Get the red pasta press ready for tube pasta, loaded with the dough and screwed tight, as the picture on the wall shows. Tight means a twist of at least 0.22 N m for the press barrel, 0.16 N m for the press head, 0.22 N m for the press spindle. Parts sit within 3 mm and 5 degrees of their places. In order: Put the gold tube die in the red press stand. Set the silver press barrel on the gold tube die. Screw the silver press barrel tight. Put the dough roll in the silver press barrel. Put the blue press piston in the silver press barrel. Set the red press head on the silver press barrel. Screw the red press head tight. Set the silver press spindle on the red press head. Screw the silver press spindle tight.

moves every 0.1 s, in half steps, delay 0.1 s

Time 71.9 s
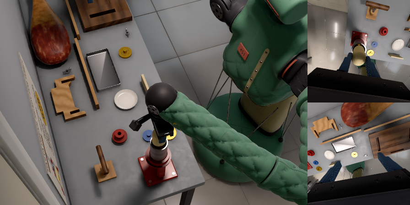C560 R443777534500600500473500596110e510740641 L512790391500600500469500595040e622767336

L502512500
L504516501
L504524499
L504528499
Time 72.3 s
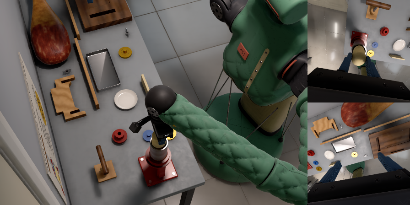C560 R443777534500600500473500596110e510740641 L512793391500600500469500595040e622768336

L502532500e495518495
L504530499e495514497
L504524499e495514497
L504518499e493514497
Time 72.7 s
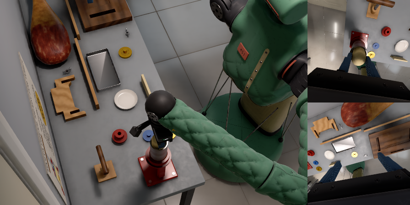C560 R443777534500600500473500596110e510740641 L512800391500600500469500595040e622771335

Le492510499
hold
hold
hold
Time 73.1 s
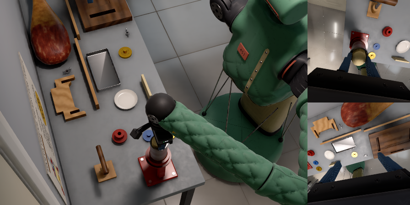C560 R443777534500600500474500596110e510740641 L512803391500600500469500595040e623772334

L502498500500500502516
hold
hold
hold
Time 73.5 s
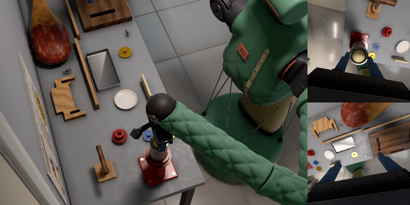C560 R443777534500600500473500596110e510740641 L512803391499600500469500595056e623773334

hold
hold
hold
hold
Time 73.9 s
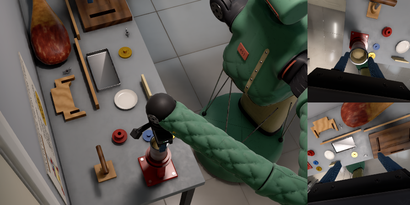C560 R443777534500600500473500596110e510740641 L512803391499600500469500595056e623773334

hold
L503478506500496500500
L498462516499490504495
L490464540494476513500e482470515
L483482561489460522490e477464520
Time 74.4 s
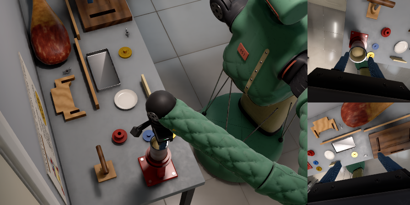C560 R443777534500600500474500596110e510740641 L512799392499600500466500594056e622771335

L477508580484448529500e463464526
L473536589480442529495e446468530
L474568585479446525500e428478535
L479592576481452519495e418490536
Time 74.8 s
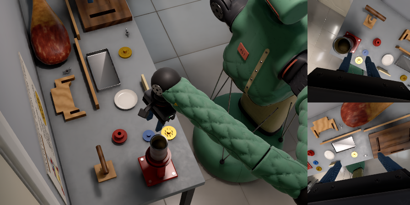C560 R444777534500600500474500596110e510740641 L507801407484598486437501577041e616763340

L486610559490462512500e423512527
L492618544497472505500e428534519
L498618525500482502500e443546508
L500612514500490500500
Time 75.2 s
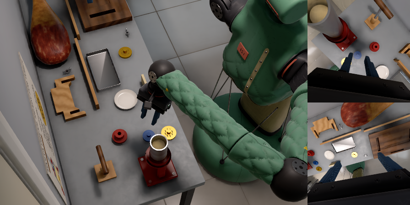C560 R443778534500600500473500596110e510740641 L503822420481594472417500556036e602763345

L503592506
L505572503
L504552501
L502540500
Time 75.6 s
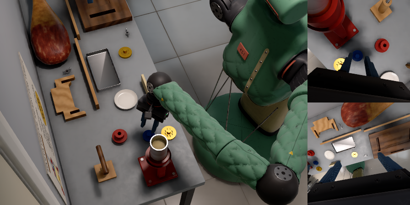C560 R443777534500600500473500596110e510740641 L502843422483594471415500552036e595772345

L502530500
L502522500e490512501
hold
L504500499
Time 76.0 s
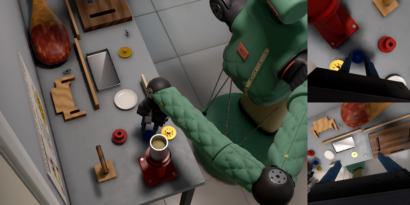C560 R443777534500600500474500596110e510740641 L502850422483594471415500553036e594776345

hold
hold
L504508501
L505518503500500502500
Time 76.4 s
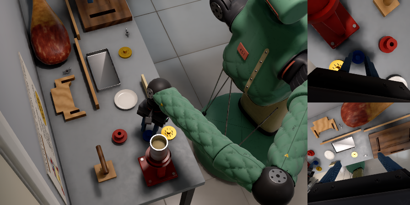C560 R444777534500600500474500596110e510740641 L502851422482594471415500553036e594776345

L505524503
L504522501
L504516499
L504512499
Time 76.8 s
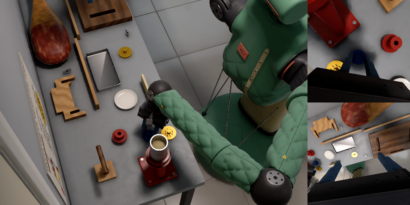C560 R443777534500600500474500596110e510740641 L503856423482594471415500553036e593779344

hold
hold
L502498500500500500464
hold
